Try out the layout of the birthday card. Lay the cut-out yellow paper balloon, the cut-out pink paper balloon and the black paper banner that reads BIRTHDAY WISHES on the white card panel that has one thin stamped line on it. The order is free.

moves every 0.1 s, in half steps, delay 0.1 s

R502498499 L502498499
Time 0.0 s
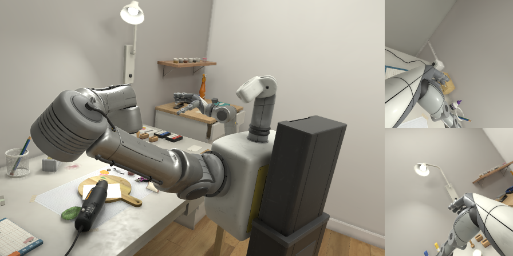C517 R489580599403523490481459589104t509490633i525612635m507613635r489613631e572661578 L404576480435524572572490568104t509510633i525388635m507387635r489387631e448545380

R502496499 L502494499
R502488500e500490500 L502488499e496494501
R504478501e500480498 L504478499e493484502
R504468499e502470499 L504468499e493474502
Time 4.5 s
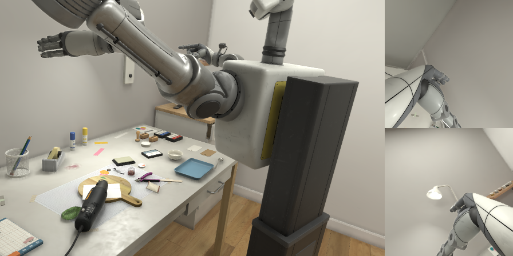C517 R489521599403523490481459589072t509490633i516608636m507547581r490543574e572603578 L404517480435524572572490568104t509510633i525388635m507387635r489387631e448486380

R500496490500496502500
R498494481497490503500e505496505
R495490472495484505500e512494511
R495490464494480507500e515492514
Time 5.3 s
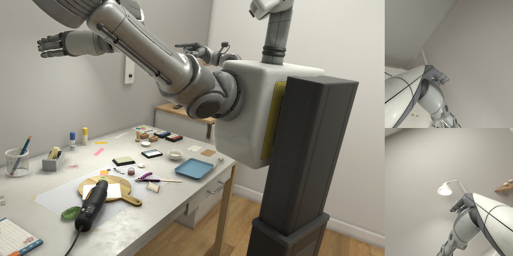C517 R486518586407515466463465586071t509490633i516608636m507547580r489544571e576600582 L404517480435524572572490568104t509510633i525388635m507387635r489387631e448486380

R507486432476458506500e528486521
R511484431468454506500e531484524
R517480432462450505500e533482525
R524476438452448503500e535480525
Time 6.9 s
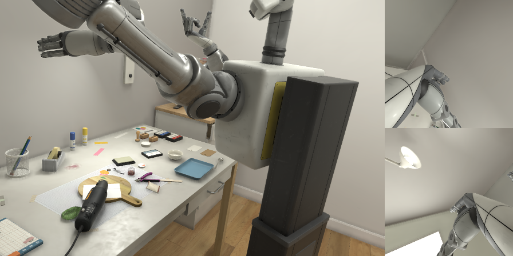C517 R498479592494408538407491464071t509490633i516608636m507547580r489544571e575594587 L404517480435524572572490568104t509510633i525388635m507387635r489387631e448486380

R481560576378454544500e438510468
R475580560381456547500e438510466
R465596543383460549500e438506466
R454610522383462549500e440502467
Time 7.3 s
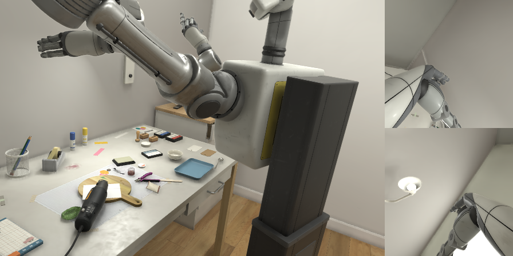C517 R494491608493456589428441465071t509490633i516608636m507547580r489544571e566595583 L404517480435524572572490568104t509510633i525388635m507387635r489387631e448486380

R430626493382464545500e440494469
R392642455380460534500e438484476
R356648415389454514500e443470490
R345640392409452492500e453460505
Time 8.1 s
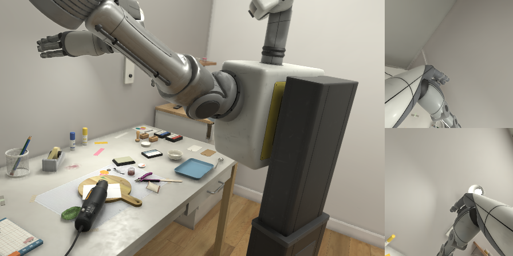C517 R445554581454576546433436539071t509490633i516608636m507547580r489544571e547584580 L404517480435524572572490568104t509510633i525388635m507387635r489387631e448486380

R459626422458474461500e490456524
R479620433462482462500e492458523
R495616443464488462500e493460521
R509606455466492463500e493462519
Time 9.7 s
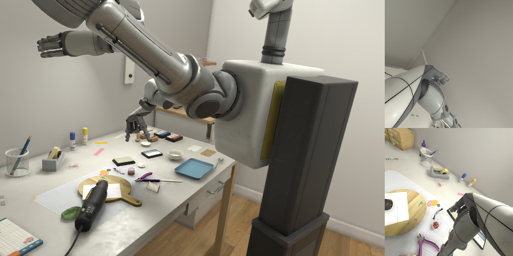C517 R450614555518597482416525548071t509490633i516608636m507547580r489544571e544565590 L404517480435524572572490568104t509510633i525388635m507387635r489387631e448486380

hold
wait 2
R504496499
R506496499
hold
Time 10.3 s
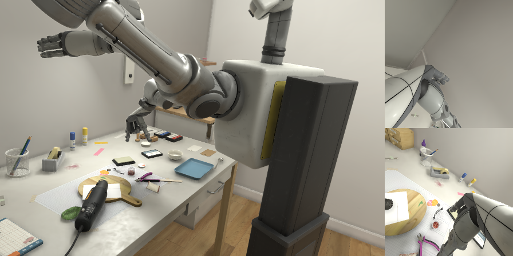C517 R450614554518597482416524548071t509490633i516608636m507547580r489544571e544564590 L404517480435524572572490568104t509510633i525388635m507387635r489387631e448486380

hold
hold
R494508492
R485518486
R475534477
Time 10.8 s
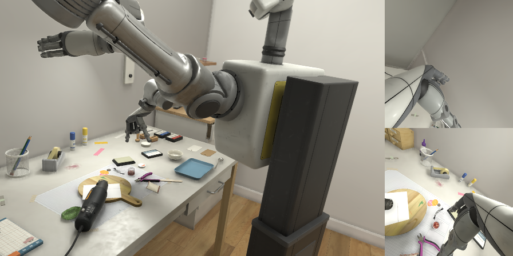C517 R449616553518597482416525548071t509490633i516608636m507547580r489544571e543565589 L404517480435524572572490568104t509510633i525388635m507387635r489387631e448486380

R466546471
R457558465
R452562461
R454562462
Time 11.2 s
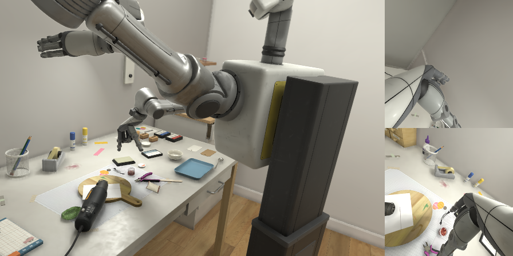C517 R441625548518597482416525548071t509490633i516608636m507547580r489544571e537569583 L404517480435524572572490568104t509510633i525388635m507387635r489387631e448486380

R457558465
R468546472
R477534478
R487520486
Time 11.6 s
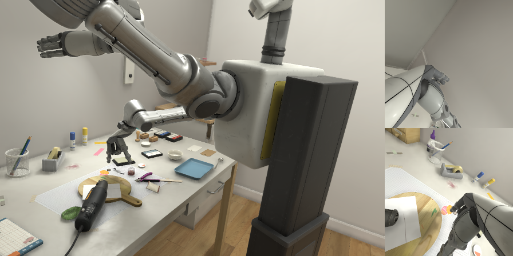C517 R433637541519597482416525548071t509490633i516608636m507547580r489544571e529575570 L404517480435524572572490568104t509510633i525388635m507387635r489387631e448486380

R494510492e492498490
hold
R500498500500502502500
hold
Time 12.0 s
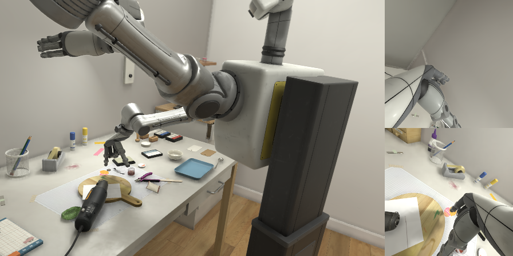C517 R431639540518597482416524548071t509490633i516608636m507547580r489544571e528574569 L404517480435524572572490568104t509510633i525388635m507387635r489387631e448486380

hold
R500508500
R497520503
R495532505
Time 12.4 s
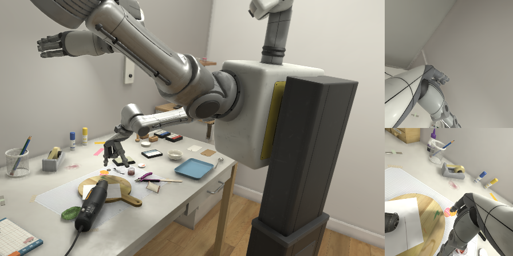C517 R431641540517597482416524549071t509490633i516608636m507547580r489544571e528575568 L404517480435524572572490568104t509510633i525388635m507387635r489387631e448486380

R494538507
R497540505
R500536502
R500528500
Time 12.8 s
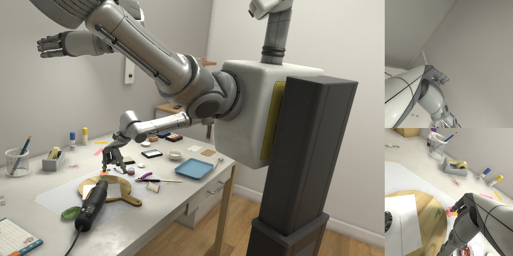C517 R429648541518597481416525549071t509490633i516608636m507547580r489544571e527578565 L404517480435524572572490568104t509510633i525388635m507387635r489387631e448486380

R502518500
hold
Ri501507498
Ri501508498
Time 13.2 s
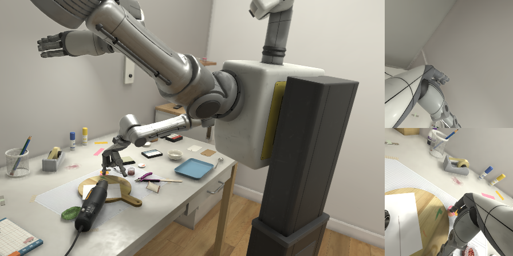C517 R429651541516597482416523549071t509490633i516607636m507547580r489544571e527580563 L404517480435524572573490568104t509510633i525388635m507387635r489387631e448486380

Ri501508497
Ri501506498
Ri500505498
hold
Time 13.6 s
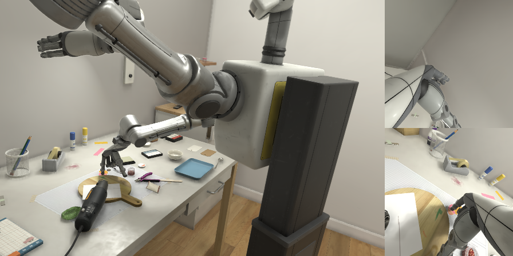C517 R429651541516597482416523549075t509490633i516615633m507547580r489544571e527580563 L404517480435524572572490568104t509510633i525388635m507387635r489387631e448486380

hold
Ri500501500
hold
Ri500499500
hold
R506504499i501499500
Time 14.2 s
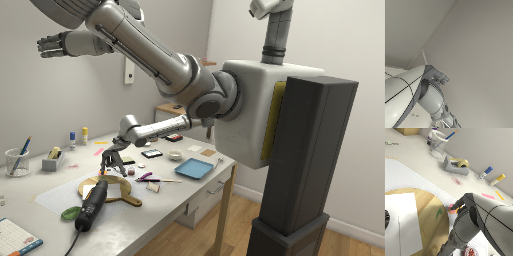C517 R429651541516597482416523549075t509490633i516615633m507547580r489544571e527580563 L404517480435524572572490568104t509510633i525388635m507387635r489387631e448486380

R513504497499506498500i500498501
R524506496499512496500i500497501
R536506495499520496500i500494502
R549506493499524496500i500491503
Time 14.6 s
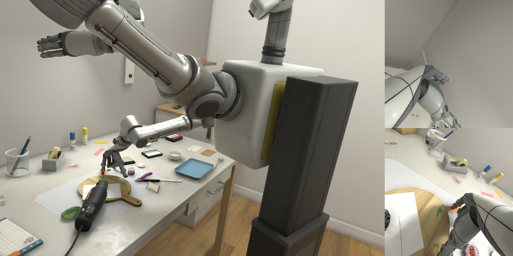C517 R431651540515597482418523553076t509490633i517617632m507547580r489544571e530582564 L404517480435524572572490568104t509510633i525388635m507387635r489387631e448486380

R558506490497528495500i499490503e529522515
R564506483497530495500i499489503e530524512
R568508474497528495500i499488503e531530508
R572508466497524495500i499489503e534534504
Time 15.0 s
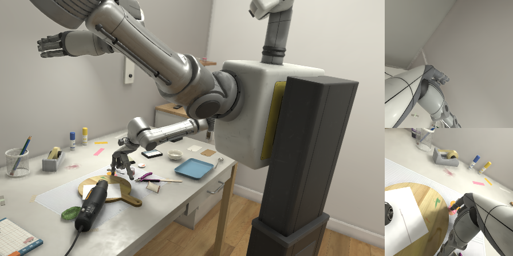C517 R442651538511597479430523568073t509490633i517612634m507547580r489544571e537587568 L404517480436524572573490568104t509510633i525388635m507387635r489387631e448486380

R575508457497516495500i500489503e533532502
R574508450i500488503
R569508445
R566508440496494493500
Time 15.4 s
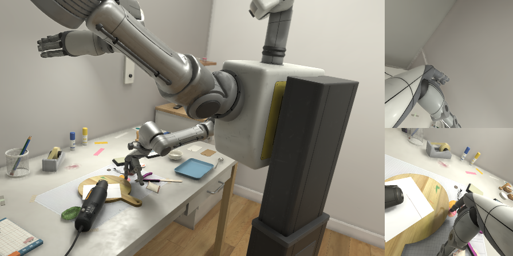C517 R453651531508597478437522574071t509490633i516608635m507547580r489544571e542592569 L404517480436524572573490568104t509510633i525388635m507387635r489387631e448486380

R564508440496484493500e520516501
R566508440497476495500e519510507
R566508442497472495500i501494501e519510507
R566508442495472495500e517510504
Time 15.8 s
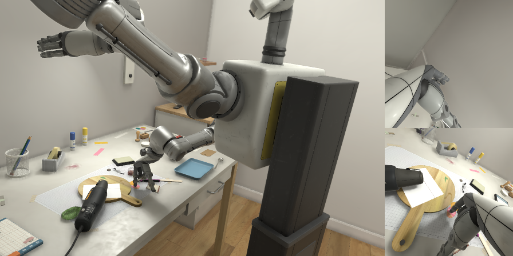C517 R467651518511597480429521567070t509490633i516604636m507547580r489544571e548596570 L404517480435524572573490568104t509510633i525388635m507387635r489387631e448486380

R566508442496472493500i501495501e516510502
R566508442496476493500i502495501e515510499
R567508444497480495500e515514498
R573510448497486495500e520518495
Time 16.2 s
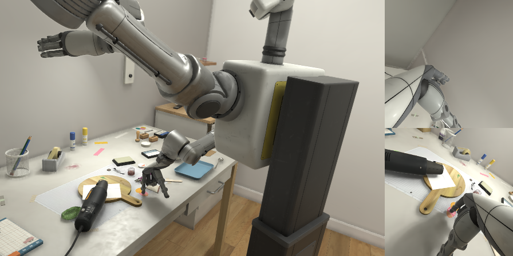C517 R479651507515597482418522553070t509490633i516605636m507547580r489544571e551598570 L404517480435524572573490568104t509510633i525388635m507387635r489387631e448486380

R575512453500492500500e525526492
R578514457503498505500e530530487
R580520460509500513500e535534482
R579522462512500517500e534534478
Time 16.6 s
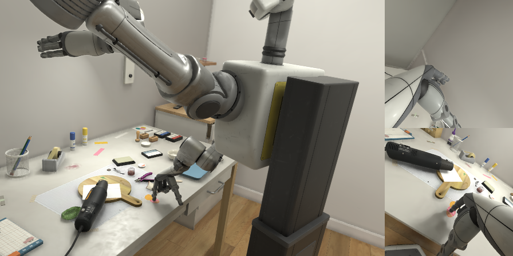C517 R493652498510599486415516550070t509490633i517606636m507547580r489544571e557604568 L404517480435524572573490568104t509510633i525388635m507387635r489387631e448486380

R572518466509498515500i500493502e530530480
R561514472504500507500i500492502e523524483
R544510480i500491502
R532508485
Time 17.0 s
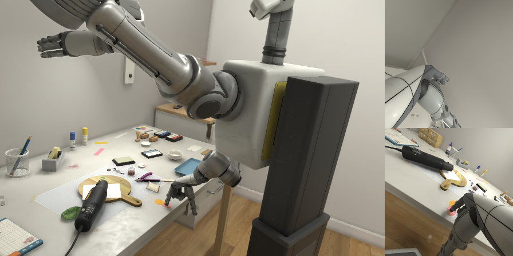C517 R504654492498600493414502550071t509490633i517607636m507547580r489544571e561608565 L404517480435524572573490568104t509510633i525388635m507387635r489387631e448486380

R521500491i499491501
R516494494499500496500t500504501i499492502
R511486499509500506500t501507501i499496500
R506482499519500517500t502510501i500497499
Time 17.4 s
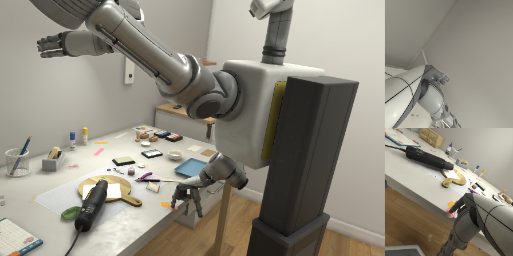C517 R509653490499600493414502551068t509491633i516601637m507547580r489544571e563610563 L404517480435524572572490568104t509510633i525388635m507387635r489387631e447486380

R504480501523500522500t502510500i500497498e491510477
R501484502521500522500t501509500e506518475
R501490502517502516500t501503500i500503499e513518479
R500496502512502511500t501503500i500499500e512514484
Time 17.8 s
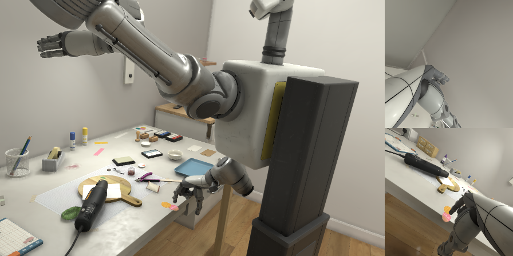C517 R508649491483598508415481549052t511504634i516598636m507547580r489544571e563613558 L404517480435524572572490568104t509510633i525388635m507387635r489387631e448486380

R500498502i500495500
R502500500501500502500t501513500i501484500m500500497r500500498
R502498500t500500499i500501500m501500500r500499500
Rt500498500i500504500m500500501
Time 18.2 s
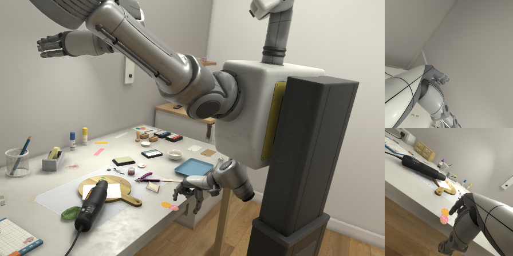C517 R508649492480597512416477549041t512511634i517589636m507547579r489544570e564614557 L404517480435524572572490568104t509510633i525388635m507387635r489387631e448486380

Rr500500501
Rt500499500i500499499
R500502500501500502500t500502500i500498500e507504498
R500504502504500507500t500501500i499500500e516510494
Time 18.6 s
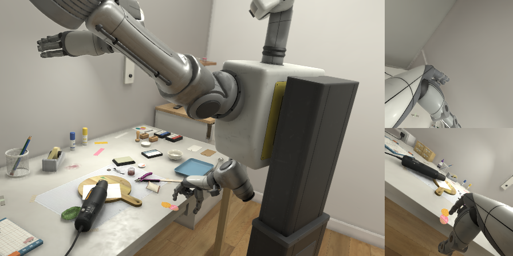C517 R508649492480597512416476549048t511507634i517594635m507547581r489543571e564614557 L404517480435524572572490568104t509510633i525388635m507387635r489387631e448486380

R500506502506500510500t501503500i500498500e518512492
R500508502506500510500t500502500i500496500m500500499e518510494
R498508501506500510500t500505500i501493500m500500497r500500497e516510492
R498508501507500512500t500501500i500499500m500500499r500499500e518510492
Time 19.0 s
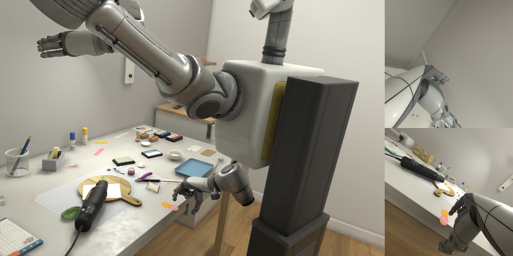C517 R507650492475596515418470548045t512509634i516592635m507547580r489543571e567616555 L404517480435524572572490568104t509510633i525388635m507387635r489387631e448486380

R498510500507500514500t501503500i500497500m500500501r500500501e518512492
R500510500507498514500t501503500i500496500e518510492
R500510502507498514500i500495500e518510492
R500510502507500512500t501504500i500495500e517510490
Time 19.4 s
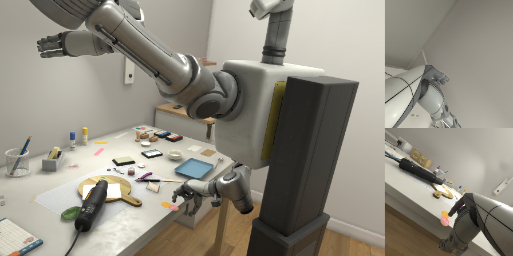C517 R506652493465592520421460546038t512513634i517587636m507547580r489543572e572619553 L404517480435524572572490568104t509510633i525388635m507387635r489387631e447486380

R498510501507500514500i500496500e517510490
R498508501507500514500t501504500i500495500e517508490
R498508501507500514500t501506500i500496500e517508490
R498508501507500512500t501503500i500495500e517508490
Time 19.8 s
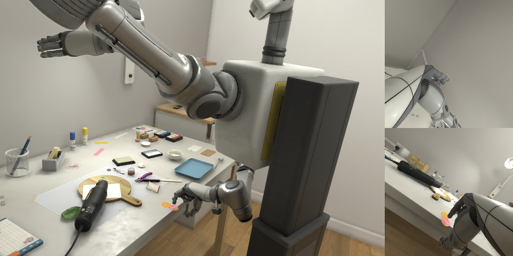C517 R504654493457587525425450544032t513517634i517581636m507547580r489543572e575621551 L404517480435524572572490568104t509510633i525388635m507387635r489387631e447486380

R500508502507500512500t501503500e517508490
R500508502507500512500t501503500i500495500e516508492
R499506504507500512500e516508492
R499504504505500512500t501504500i500495500e516508492
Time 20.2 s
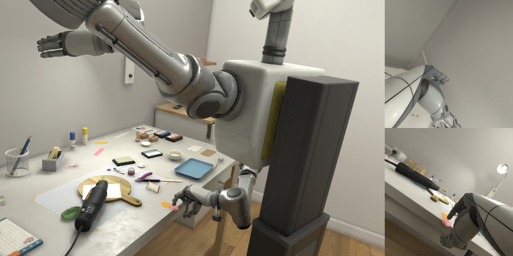C517 R503656494450581529430442541025t514521634i517577636m507547580r489543572e579622549 L404517480435524572572490568104t509510633i525388635m507387635r489387631e447486380

R498504501504500509500t501504500e516506492
R498504501504500507500t501505500i500495500e515506491
R497500503503500505500i499496500e516506494
R497498503t501505501i500495500e516506496
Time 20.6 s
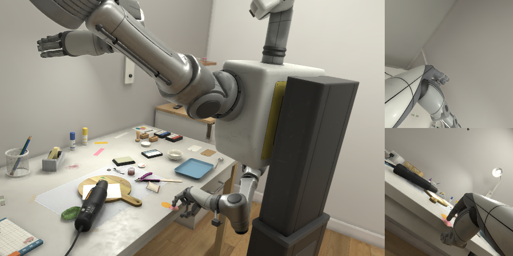C517 R502657494446578532433437539018t514525634i517573636m507547580r489543572e581623548 L404517480435524572572490568104t509510633i525388635m507387635r489387631e447486380

R497496503i500496500e516504496
R497498503t501505500i500495500e516504496
R497498503t501506500i500496500e516504496
R497498503t501506500i500495500e514504495
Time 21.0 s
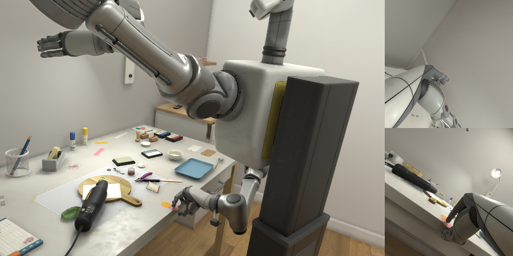C517 R501657495445577532433436539010t515531635i517566636m507547580r489543572e585625546 L404517480435524572572490568104t509510633i525388635m507387635r489387631e447486380

R500496502t501505500i501494500e509502496
Rt501505500i501494500e504502499
R502496500t501505500i501493500e507502498
R502494500t501505500i501492499e514504493
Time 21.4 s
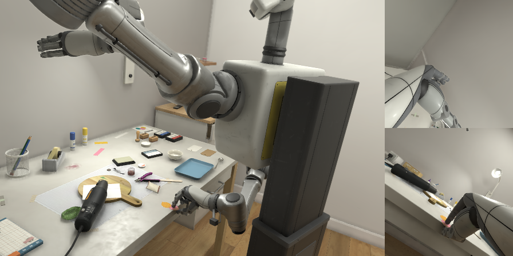C517 R501656496445577532433436539002t516537635i517563637m507547580r489543572e587625546 L404517480435524572572490568104t509510633i525388635m507387635r489387631e447486380

R502492500t501505500i501491498e518504492
R502490499t501506500i501492498e516504492
R502490499e510504494
R502492499t501508499i500498499
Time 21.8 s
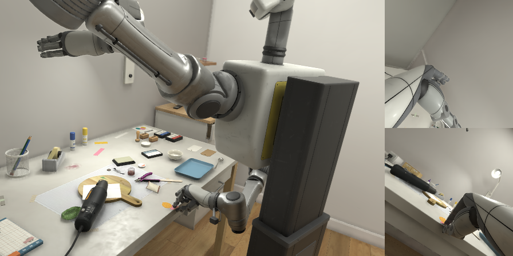C517 R501654496445577532433436539000t517541635i518557636m507547580r489543572e590626544 L404517480435524572573490568104t509510633i525388635m507387635r489387631e447486380

Rt501506498i501496499
R502496500t501510497i501491497m500500498r500500498
Rt501510497m500500496r500500497
Rt501510497r500500497
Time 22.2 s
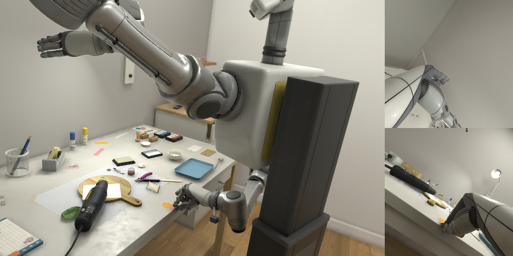C517 R501654496445577532433436539000t517542635i518557636m507547579r489544571e591626544 L404517480435524572572490568104t509510633i525388635m507387635r489387631e447487380

R502498499t501510497m500500497r500500497
R502488500t501510497m500500497r500500497
R500474502t501510497m500500497r500500497
R493454504t501510497m500500497r500501497
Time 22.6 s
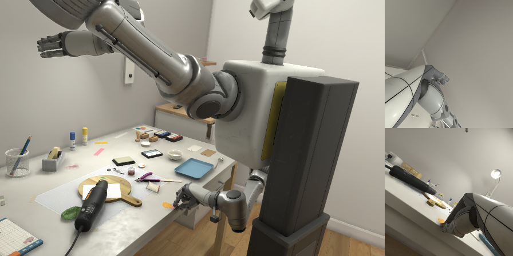C517 R501653496445577532433436539000t517543635i518557636m507547575r489544567e591626544 L404517480435524572572490568104t509510633i525388635m507387635r489387631e447487380

R484440508500498502500t501509497m500500497e480492514
R465440516498486500500r500501498e467480541
R445450522494472499500t501509497r500501499e460466570
R430470526492464498500e456454588
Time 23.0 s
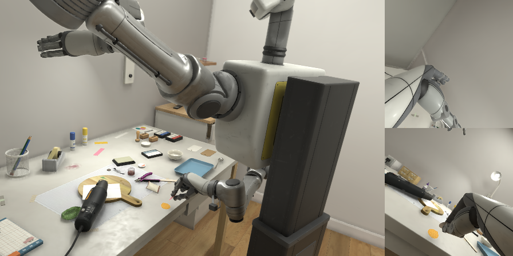C517 R495641498443578528431437535000t517542635i518557636m507547572r489545564e585622552 L404517480435524572572490568104t509510633i525388635m507387635r489387631e447487380

R423486527492460500500e453444591
R421496528490460498500e451436591
R419498527490460498500e450430585
R417500529490460498500e450426576
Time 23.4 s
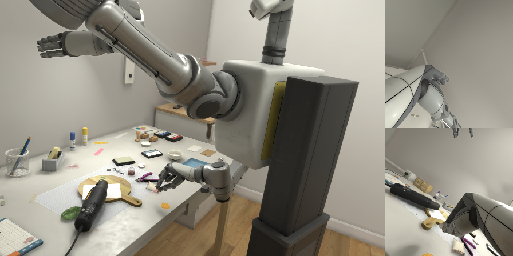C517 R479639502440580507422440518000t517542635i518557636m507547571r489545564e575610570 L404517480435524572572490568104t509510633i525388635m507387635r489387631e448486380

R417500529490460500500e451428566
R417500529490460498500e453430556
R417500529490460498500e455440540
R417498529490460498500e461456523
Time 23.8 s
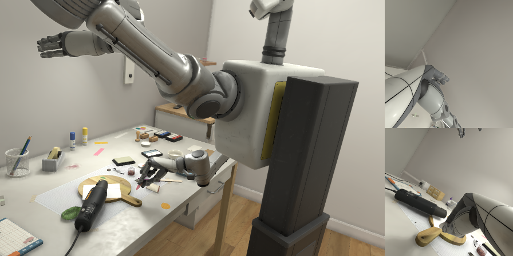C517 R461639506442580486419442500000t517542635i518557636m507547571r489545564e565596581 L404517480435524572572490568104t509510633i525388635m507387635r489387631e448486380

R417498529490460500500e474490498
R415498528490460498500e488536458
R414504530493460496500e489572417
R414506532493466496500e465566399
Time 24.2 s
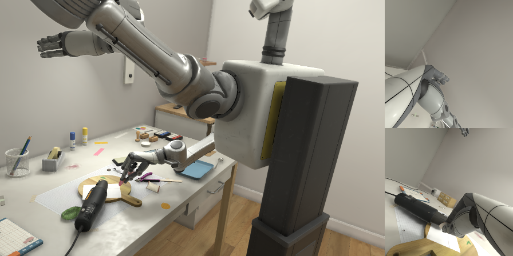C517 R443639511450580466421442480000t517542635i518557636m507547571r489545564e560600574 L404517480435524572572490568104t509510633i525388635m507387635r489387631e448486380

R411506534493472496500
R400502529494484499500
R396504520
R414518489e408472424
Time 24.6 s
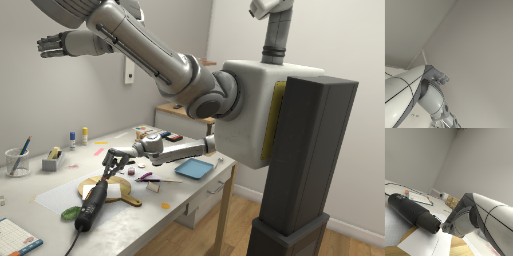C517 R426639516459579454424442469000t517542635i518557636m507547571r489545564e548603561 L404517480435524572572490568104t509510633i525388635m507387635r489387631e448486380

R443528463e431478429
R482534465e470496455
R513532481e502508484
R524526496e514512503
